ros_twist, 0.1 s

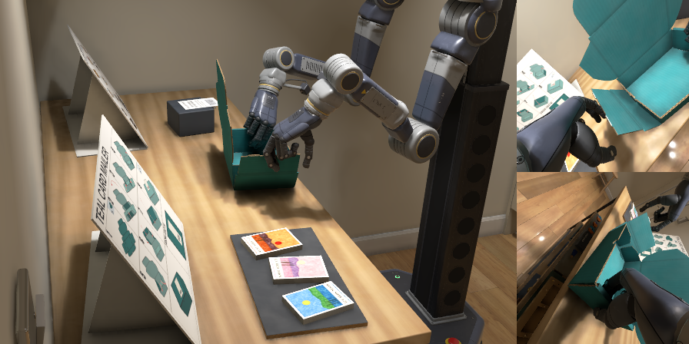R 504 -68 874, 40 -17 -90, 16 98 -12, 7, tips 15 32 125, 24 54 125, 6 54 126, -10 40 66, -21 39 60. L 512 252 951, -7 2 -100, -97 25 7, 52, tips 15 -14 124, 24 -80 126, 6 -80 125, -10 -40 66, -21 -39 60. Base. Camera 970 1481 1544, -27 -86 -43, -96 28 3

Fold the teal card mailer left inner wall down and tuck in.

right_twist: {linear: {x: 0.000, y: 0.000, z: 0.000}, angular: {x: 0.00, y: 0.00, z: 0.00}}
right_gripper: {position: 0.000}
right_thumb: {thumb_x: 0.011, thumb_y: 0.080, thumb_z: -0.046}
right_index: {index_x: -0.014, index_y: -0.039, index_z: -0.021}
right_middle: {middle_x: -0.005, middle_y: -0.036, middle_z: -0.025}
right_ring: {ring_x: 0.000, ring_y: 0.000, ring_z: -0.010}
right_little: {little_x: 0.000, little_y: 0.000, little_z: -0.010}
left_twist: {linear: {x: -0.011, y: -0.134, z: 0.048}, angular: {x: 0.04, y: 0.11, z: -0.54}}
left_gripper: {position: 0.052}
left_thumb: {thumb_x: 0.000, thumb_y: 0.000, thumb_z: 0.000}
left_index: {index_x: 0.000, index_y: 0.000, index_z: 0.000}
left_middle: {middle_x: 0.000, middle_y: 0.000, middle_z: 0.000}
left_ring: {ring_x: 0.000, ring_y: 0.000, ring_z: 0.000}
left_little: {little_x: 0.000, little_y: 0.000, little_z: 0.000}
cmd_vel: {linear: {x: 0.000, y: 0.000}, angular: {z: 0.00}}
